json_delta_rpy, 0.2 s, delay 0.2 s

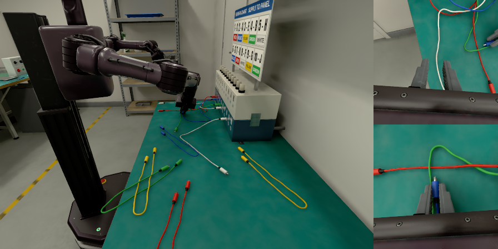R 496 44 18, -1 60 -80, 95 -25 -19, 11. L 520 254 139, 45 -35 -82, -62 -79 0, 24. Base. Camera 189 -916 449, 29 84 -46, 94 -34 -2

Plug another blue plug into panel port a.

{"right": {"position": {"x": 9.1, "y": 2.1, "z": 28.1}, "rotation": {"roll": 0.3, "pitch": 0.7, "yaw": -3.0}, "grip": 0.00}}
